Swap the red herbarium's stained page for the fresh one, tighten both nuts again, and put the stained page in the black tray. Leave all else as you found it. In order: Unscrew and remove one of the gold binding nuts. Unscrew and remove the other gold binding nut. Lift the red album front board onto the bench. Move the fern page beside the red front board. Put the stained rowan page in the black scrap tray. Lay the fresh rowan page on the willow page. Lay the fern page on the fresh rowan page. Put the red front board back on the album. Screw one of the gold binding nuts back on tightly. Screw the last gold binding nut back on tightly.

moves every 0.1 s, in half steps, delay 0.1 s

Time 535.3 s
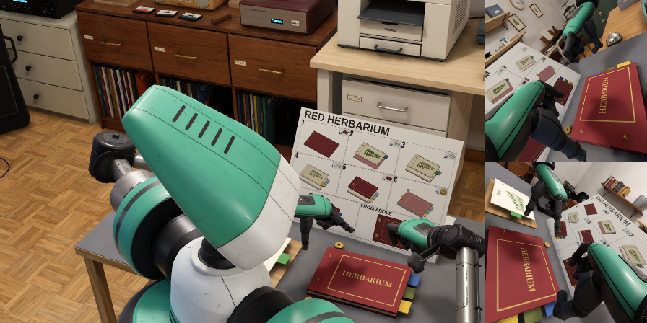C534 R574761527486595528455469584029t516516607i516578608m506544574r490540566l479539560e572736416 L535761547530595504406531488070t515512623i515397625m506457575r490460566l479461559e416700553

R502524498488500494500 L498524502498500512500t500487502i500509501
R502540498482500490500 L498538502498500520500t500485500i500512500
R504548498478500488500 L498544504496498526500t500489498
R502544500478500488500 L498540502496500524500t500492493
R502534500484500490500 L498530502498500518500t500491487i500506490
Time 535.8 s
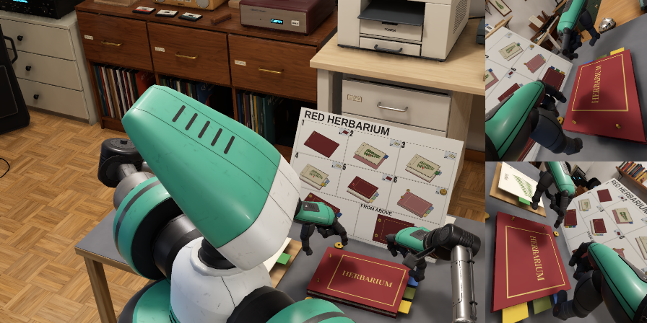C534 R575771526493599512453486587029t516516607i516578608m506544574r490540566l479539560e572734420 L534770548514599501402514487046t515494622i515410625m506457575r490460566l479461559e421707555

R502518498492502494500 L498516500500500510500t501490485i501511483
R500506498 Lt501493495i500506495
R500500498500500500500 Lt500495499i501507496m500500498r500500498l500500499
L500500500t500499497i500502495m500500499r500500501l500500501
Lt499499498i500502498r500499500l500499500
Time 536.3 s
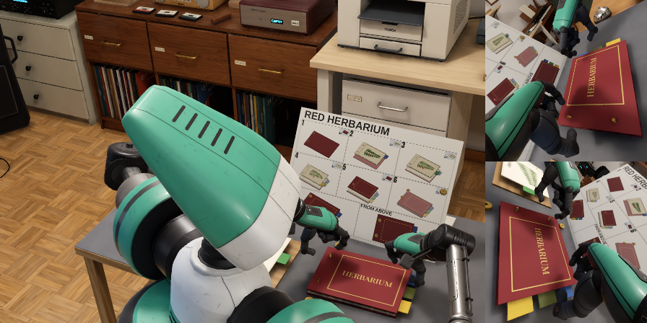C534 R575774526496600509454490588029t516516607i516578608m506544574r490540566l479539560e572734421 L533772548510600501401510487028t516483611i516424612m506457573r490460565l479461559e422708555

R498498502 Lt500495498i500503500m500500498r500499498l500499498
Lt500501500i500498500m500500501r500500501l501500500
R500506504500498500500 L500508500500498500500t500497499i500503497m500500499r500500499l500500499
R504522510498496502500 L500524500498494500500t501494498i501506496m500500497r500500498l500500498
R506532512498494502500 L502534502498492500500t500503500i500497500m500500501r500500501l500500501
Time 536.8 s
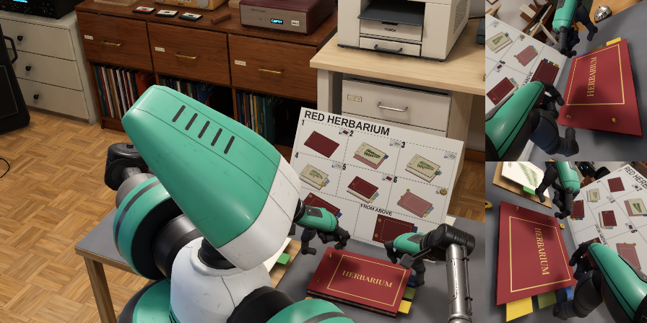C534 R575775527495600508452490587029t516516607i516578608m506544574r490540566l479539560e571734423 L533774548510600501402510485024t516480608i516426610m506457572r490459564l479460558e423709555

R506532510 L502534502500492500500t500499498i500502497m500500501r500500501l500500501
R504528506500496500500 L500526500t500506499i500495498m500500503r500500502
R500522502 L500520498t500503499i500498498l500500501
R500514500 L500514500
hold
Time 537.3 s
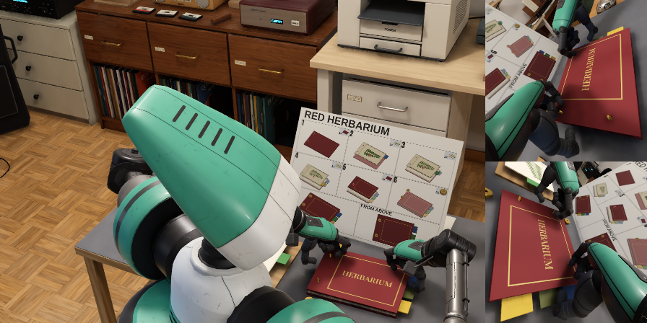C534 R576782528494600508450490586029t516516607i516578608m506544574r490540566l479539560e569735426 L534781548509600501402509481029t516484607i516423607m506457574r490459566l478461560e424713555

hold
hold
R500502500 L500502500
R500504500 Li500499501
hold
hold
Li499499501
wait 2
R494502502 L504502498
R488502504 L510502496i499498501
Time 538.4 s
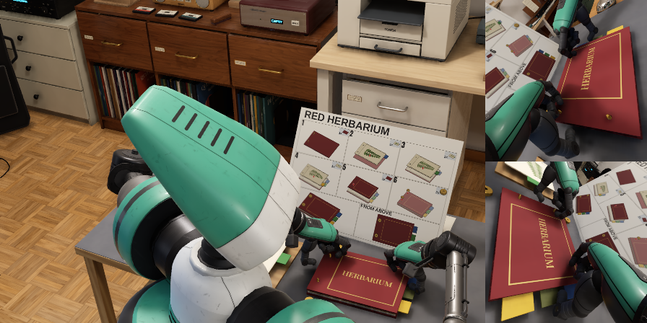C534 R576782528494600508450490586029t516516607i516578607m506544574r490540566l479539560e569735426 L534781548510600502402510481029t516484607i516423607m506457574r490459566l478461560e424713555

R484502506 L516502494
R484502506i500501501 L518502492
R486502506 L512502494
L508502496
R490500506t503502500 L506498498
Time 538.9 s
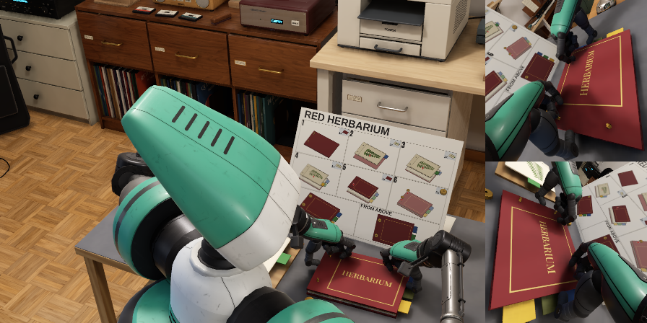C534 R574782529495600508450491586031t513515607i516578608m506544574r490540566l479539560e568735426 L536781547510600502402510481031t514485607i516422607m506457574r490459566l478461560e426715555

R492496504 L506494498t502498499
R492488504t504502499 L506488498t503498499
R492482504t505503499 L504480496t503497498
R492472504t505503498 L504472496t504497498
R492468502t505504498 L504468496t502497500i500502500
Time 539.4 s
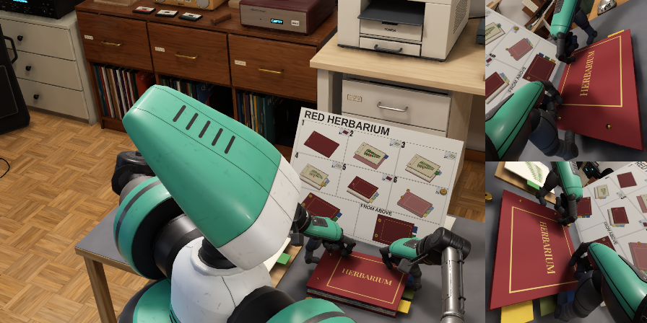C534 R573780529495600507450491586032t514514608i516578608m506544574r490540566l479539560e569734426 L536778547509600502402509481031t514485607i516421608m506457574r490459566l478461560e426714555

R492468502e510486498 L506468496t502495500i501505499m500500498r500500498l501500498
R492472504t505504497 L506472494m500500497r500500497
R492482504 L506480494t503495499m500500497l501500497
R492490504t503502499 Lt503499499i499497500m500500502r500500502l500500501
Rt501503499i500497499m500500499r500500499l500500499 Lt504498498i499497500r500500502
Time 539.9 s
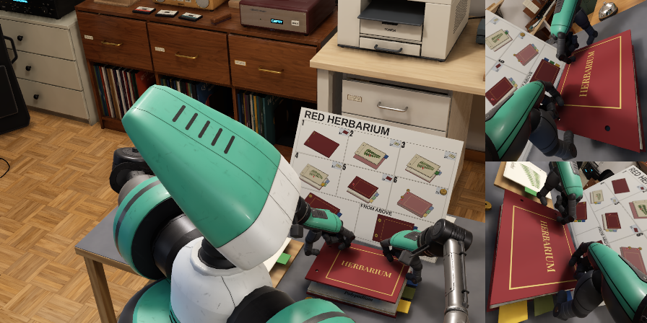C534 R574775529495600507450491586030t516516608i516578608m506544574r490540566l479539560e571732426 L536774547509600502402509482030t512485608i516425607m506457572r490460564l479461557e425712555

Rt501506499i501494498m500500497r500500497l500500497 Lt505498498r500500502
Rt501508499i501493498l501500497 Lt506498498i500499500r500500501
R490496504t502501499i499502501m500500502r500500501l500500501 L508496496t506498498
R488496506i499505501m500500503l500500502 L510496494
Rt505501498 Lt505498498
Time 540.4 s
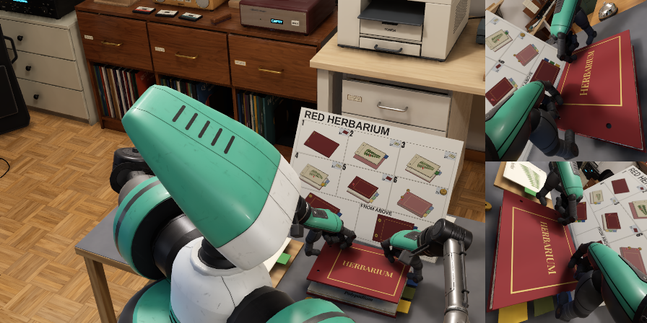C534 R573775529495600507450491586031t512514608i516576608m506543574r490540565l479539559e571732426 L536774547509600502402509482031t515485607i516422608m506457574r490460566l479461559e425712556

Rt506503498 Lt505497498
Rt507504497
R500498500500500500500 L500500500500500500500
Rt507505496
R496498502t506505496 L502498498
hold
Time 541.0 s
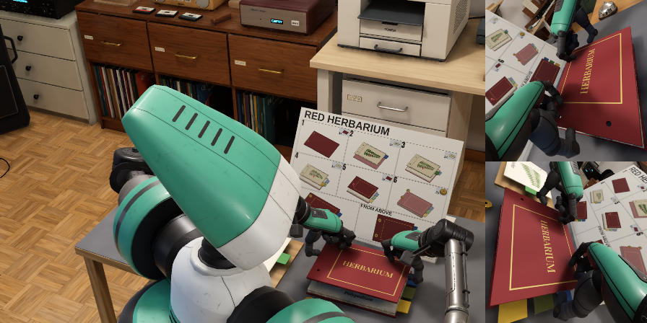C534 R574775529495600507449491586030t516516607i516578607m506544574r490540566l478539559e571732426 L536774548509600502402509482029t517483607i516422607m506457574r490460566l479461559e425712555

hold
Lt503499499
R486494504t504501498 L508494492
R480492508502502502500 L512492486498498498500
R476490510502502504500t503501498 L516490484t503499499
R476492510 L516490486t504498498
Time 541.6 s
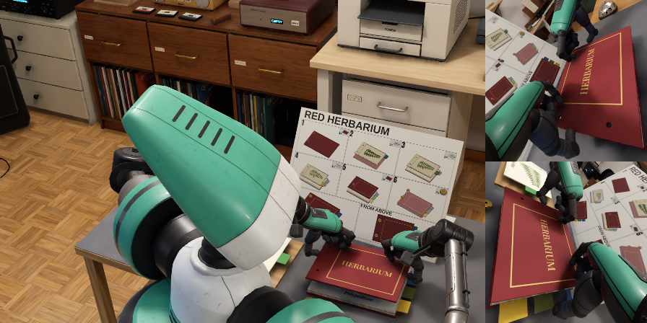C534 R574775529495600507450491586030t516516607i516578607m506544574r490540566l478539559e571732426 L536774547509600502402509481031t515485607i516422607m506457574r490460566l479461559e425712555

Rt505502497 L514492488
R480494510
Rt507504496 Lt507496497
R480494508 L514494490t508495497
hold
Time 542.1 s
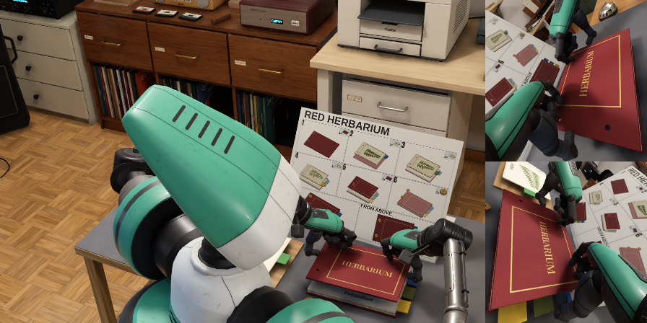C534 R573774529494600508450491586031t514514608i516578607m506544574r490540566l478539559e571732426 L537774547509600502402509481031t513486608i516422607m506457574r490460566l479461559e426713556

Rt508505495
Lt509495496
Lt509494496 B500502503
Rt509506494 B498507513
Lt509494496 B495515527
B492524543
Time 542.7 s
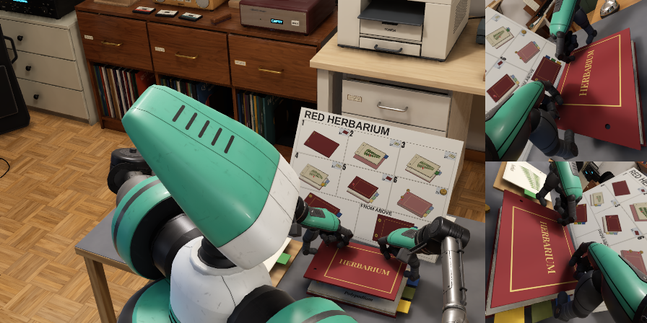C534 R569775534494600508447490584030t514515608i516578607m506544574r490540566l478539559e569732431 L531774551508600502403508478030t514484607i516422607m506457574r490460566l479461559e419713556

Rt509505494 Lt510495496 B490531556
Rt509505494 Lt510495496 B488536566
B486540572
B485542576
L516490488 B485541575
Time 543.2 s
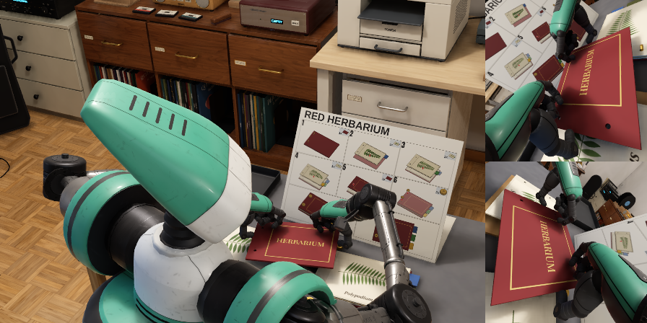C534 R527775565492600506429491569030t515516607i516578607m506544574r490540566l478539559e551732464 L485774573507600504411508456030t515484607i516422607m506457574r490460566l479461559e376712551

B486538571
Lt509494495 B488534562
B491528551
B494520536
B497511521
